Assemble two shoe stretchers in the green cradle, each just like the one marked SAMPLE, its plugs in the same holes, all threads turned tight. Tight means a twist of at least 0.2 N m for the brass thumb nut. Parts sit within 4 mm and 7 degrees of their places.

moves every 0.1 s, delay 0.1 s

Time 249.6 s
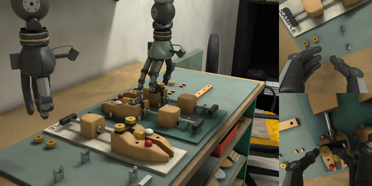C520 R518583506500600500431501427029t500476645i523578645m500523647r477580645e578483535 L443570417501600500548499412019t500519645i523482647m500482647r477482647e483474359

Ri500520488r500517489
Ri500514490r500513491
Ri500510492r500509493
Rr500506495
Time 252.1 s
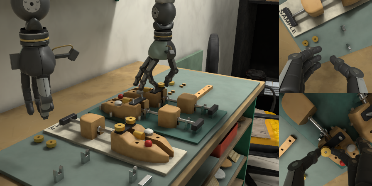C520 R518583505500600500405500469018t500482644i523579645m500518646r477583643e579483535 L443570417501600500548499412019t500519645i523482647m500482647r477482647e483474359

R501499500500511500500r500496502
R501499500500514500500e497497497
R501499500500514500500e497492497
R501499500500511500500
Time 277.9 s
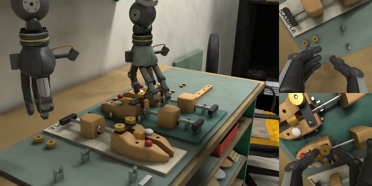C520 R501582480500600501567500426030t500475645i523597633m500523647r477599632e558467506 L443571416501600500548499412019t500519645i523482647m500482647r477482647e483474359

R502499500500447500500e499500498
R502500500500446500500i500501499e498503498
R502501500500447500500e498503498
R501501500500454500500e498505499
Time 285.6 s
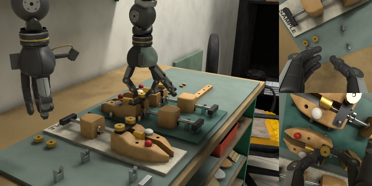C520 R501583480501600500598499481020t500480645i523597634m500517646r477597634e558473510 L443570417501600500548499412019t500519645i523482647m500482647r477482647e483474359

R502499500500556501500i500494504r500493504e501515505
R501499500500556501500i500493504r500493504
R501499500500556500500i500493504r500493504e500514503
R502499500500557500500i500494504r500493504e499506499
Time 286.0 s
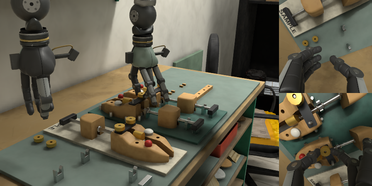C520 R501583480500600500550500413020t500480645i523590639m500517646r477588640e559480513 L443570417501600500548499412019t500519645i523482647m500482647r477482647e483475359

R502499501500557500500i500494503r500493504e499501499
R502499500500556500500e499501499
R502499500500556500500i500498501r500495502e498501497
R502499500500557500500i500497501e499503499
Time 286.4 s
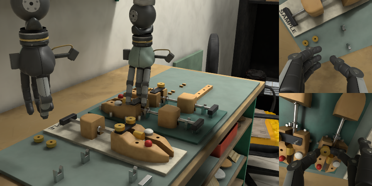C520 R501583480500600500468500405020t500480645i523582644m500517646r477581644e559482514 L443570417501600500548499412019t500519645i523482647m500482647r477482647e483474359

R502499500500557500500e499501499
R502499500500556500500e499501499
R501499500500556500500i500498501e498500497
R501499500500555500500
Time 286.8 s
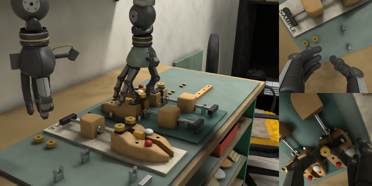C520 R501583480501600501408501462020t500480645i523579645m500517646r477578645e559482514 L443570417501600500548499412019t500519645i523482647m500482647r477482647e483474359

R502498500500548500500
R502499501500538500500e500504502
R502499501500523501500
hold
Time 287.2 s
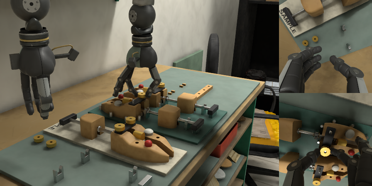C520 R501583480501600500405501531020t500480645i523578645m500517646r477578645e559485514 L443571417501600500548499412019t500519645i523482647m500482647r477482647e483474359

R502499500500501500500
hold
Rt500508497m500488496
R502499501500497500500t500503499m500496499
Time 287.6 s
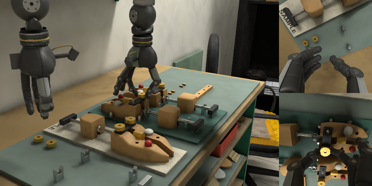C520 R501583480500600500407500538020t500480645i523578645m500517646r477578645e560484514 L443570417501600500548499412019t500519645i523482647m500482647r477482647e483474359

R502499501500491500500t500499500m500501500
R501498500500474500500
R501497500500456500500t500499500m500501500e497488494
R501497500500448500500t500499500
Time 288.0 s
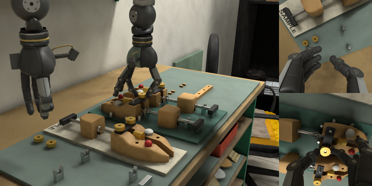C520 R501583480501600500402501520023t500478645i523578645m500519647r477578645e559483514 L443570417501600500548499412019t500519645i523482647m500482647r477482647e483474359

R502498500500447500500t500497500m500502500e497484492
R502499500499446500500
R501498500499447500500
R501499501500446500500t500499500i500509495m500502500r500509495e497485490
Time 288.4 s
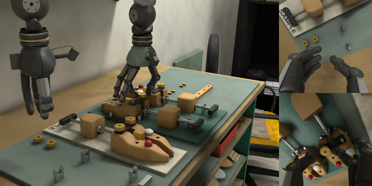C520 R501582480501600500417501445027t500476645i523578645m500521647r477578645e559476512 L443571416501600500548499412019t500519645i523482647m500482647r477482647e483474359

R502499500500446501500i500515491r500516491
R502499500500446501500i500520488r500517491
R502499500500446500500i500516489r500513492
R502499500500447500500i500511492r500510492e497493491
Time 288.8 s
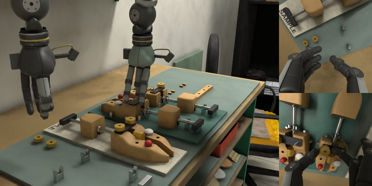C520 R501582480500600500483500401030t500475645i523591638m500522647r477591638e558470508 L443570417501600500548499412019t500519645i523482647m500482647r477482647e483474359

R502499501500447500500i500505496r500507494e498498495
R502499501500447500500r500506495e499500498
R501499501500446500500i500504496e499502499
R502499500500446500500i500502498e499504500
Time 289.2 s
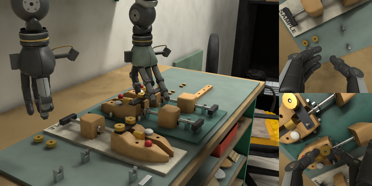C520 R501582480501600500559500419030t500475645i523601631m500523647r477601630e558467506 L443570417501600500548499412019t500519645i523482647m500482647r477482647e483474359

R502500500500447500500
R502500500500447500500e498501497
R501500500500447501500e499505501
R502501500500452500500e499504500
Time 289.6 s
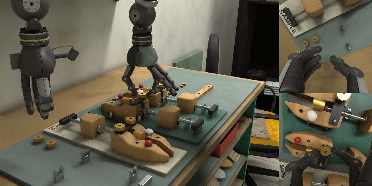C520 R501582480501600500599499486030t500475645i523602629m500523647r477603629e558467506 L443570417501600500548499412019t500519645i523482647m500482647r477482647e483474359

R502501501500461500500e499505500
R501500500500477500500
hold
hold
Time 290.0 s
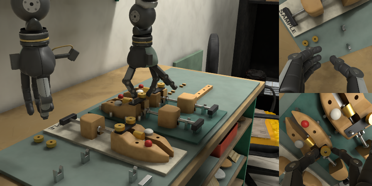C520 R501583480501600500591499541030t500475645i523602629m500523647r477602629e558468506 L443571417501600500548499412019t500519645i523482647m500482647r477482647e483475359

hold
R502499501500502500500t500504500m500496500
R503499501499503500500t500505500m500494500
R502500501499505501500t500505500
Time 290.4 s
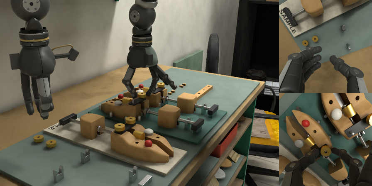C520 R501583480501600501591499541029t500475645i523602629m500522647r477602629e557468506 L443570417501600500548499412019t500519645i523482647m500482647r477482647e483475359

R502500500500508501500t500505500m500494500
R502499500500516500500t500503499m500495498
R502499500500526500500t500506498i500496503m500489496r500496503
R501500500500539500500t500511496i500494505m500484493r500494505
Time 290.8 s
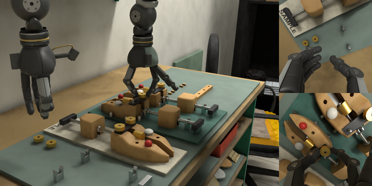C520 R501583480500600500596500527022t500479646i523602629m500519648r477602629e558469508 L443570417501600500548499412019t500519645i523482647m500482647r477482647e483475359

R501499500500551500500i500494505m500484493r500494505
R501499501500556500500t500512496i500494505m500483494r500494505
R502499500500557500500i500494505r500494505
R502499500500557500500i500493505r500493505
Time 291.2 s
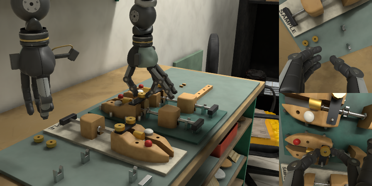C520 R501583480500600500592500460020t500480645i523596634m500517646r477596634e559476512 L443570417501600500548499412019t500519645i523482647m500482647r477482647e483475359

R501499500500557500500i500493504r500493504e500514503
R501499500500556500500i500493504r500494504
R502499500500557500500i500493504m500483493r500493504e499505499
R502499501500556500500i500493504r500493504e498497496
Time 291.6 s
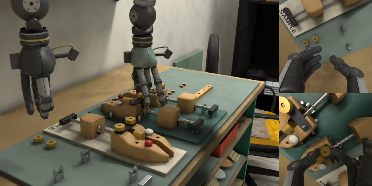C520 R501583480500600500530500405020t500480645i523588640m500518647r477588640e559482514 L443570417501600500548499412019t500519645i523482647m500482647r477482647e483474359

R502499500500557500500i500493504r500495503e498500497
R502499500500557500500r500496502e498502497
R502499501500557500500e499502499
R501499501500556500500e499503499
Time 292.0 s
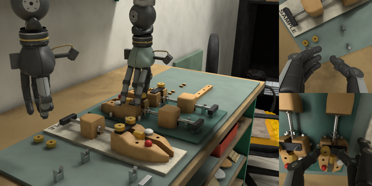C520 R501583480500600500449501414020t500480645i523581644m500518647r477582643e559482514 L443570417501600500548499412019t500519645i523482647m500482647r477482647e483474359

R501499500500557500500i500498501r500498501e499500499
R502499500500557500500e499502499
R502499500500556500500e499502499
R501499500500549500500e499500499
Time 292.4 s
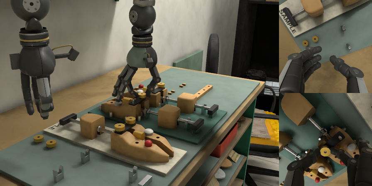C520 R501583480501600500402501481020t500480645i523579645m500517647r477580644e559482514 L443570417501600500548499412019t500519645i523482647m500482647r477482647e483474359

R501499500500538500500
R502499500500523500500
R502499501
hold
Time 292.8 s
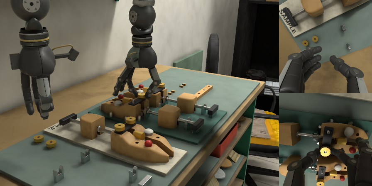C520 R501583480501600500407501537020t500480645i523579645m500517647r477580645e559484514 L443570417501600500548499412019t500519645i523482647m500482647r477482647e483475359

hold
hold
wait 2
R502498501
hold
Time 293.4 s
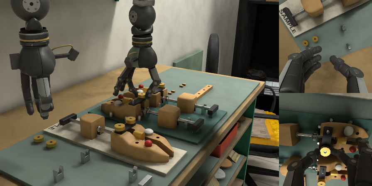C520 R501583480501600500407501538020t500480645i523579645m500517647r477580645e559484514 L443570417501600500548499412019t500519645i523482647m500482647r477482647e483475359

hold
hold
R501499501500497500500t500506498m500491497
R502499501500491501500t500499500m500499500
R502498501500474501500m500501500
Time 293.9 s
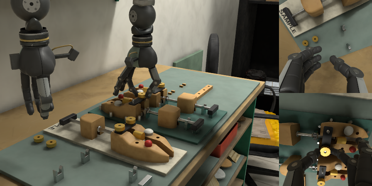C520 R501583480501600500407501536020t500480645i523579645m500517647r477580645e559483514 L443570417501600500548499412019t500519645i523482647m500482647r477482647e483475359

R502497500500456500500e498487495
R502497500500448500500t500499500m500501500
R502498500500447500500
R502499500500447500500t500496500m500503500e496485490
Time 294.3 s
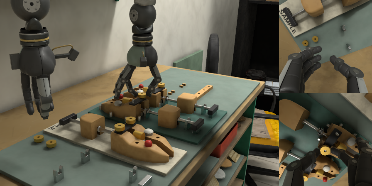C520 R501582480500600500402500481024t500478645i523579645m500520647r477580645e559479513 L443570417501600500548499412019t500519645i523482647m500482647r477482647e483475359

R502499500500446500500t500497500m500503499
R502498500500446500500m500503499
R502499500500446500500i500510495r500510495e497486489
R501499500500446500500i500514492m500501500r500514492
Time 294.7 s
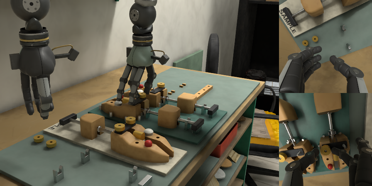C520 R501582480500600500445500417029t500475645i523579645m500522647r477580645e558472510 L443570416501600500548499412019t500519645i523482647m500482647r477482647e483474359

R501499500500446500500i500514492r500517489e498493493
R502499500500447500500i500511493
R502500500500445500500i500509493e499499497
R502499501500446500500r500504497e499504500
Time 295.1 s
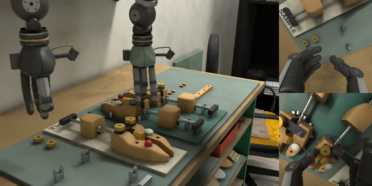C520 R501582480501600500522500403031t500475645i523594637m500523646r477595636e558467507 L443570416501600500548499412019t500519645i523482647m500482647r477482647e483474359

R502499501500447500500r500504496e500505502
R501499501500446500500r500504496
R502500500500447500500r500504496e499500498
R501499500500446501500i500505496e499504501
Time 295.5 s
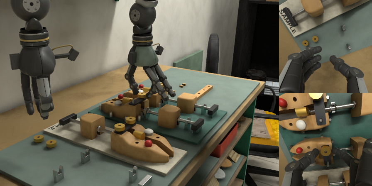C520 R501582480501600500586499448031t500475645i523596635m500523646r477599632e558467506 L443571417501600500548499412019t500519645i523482647m500482647r477482647e483475359

R502501500499446500500i500503497e499505501
R502501501500452500500i500504497e499504500
R502501500500462500500i500505496
R502500500500478500500
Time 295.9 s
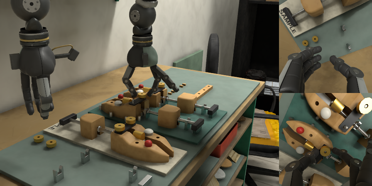C520 R501583480500600500597499523031t500475645i523598633m500523646r477602629e558468507 L443570417501600500548499412019t500519645i523482647m500482647r477482647e483474359

hold
hold
hold
R501499501500502500500t500503500m500499500
